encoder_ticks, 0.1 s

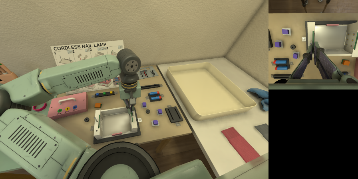R joints -52 102 73 137 63 95 101, 490 -92 106, -12 3 -99, 15 99 1, 3. Torso joints 619. Base. Camera 230 -25 546, 63 -21 -75, -31 -95 0
1451,3204,2878,3607,2762,3127,3200,3,619,0,0,2048

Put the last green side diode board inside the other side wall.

1450,3189,2906,3614,2790,3113,3202,0,619,0,0,2048
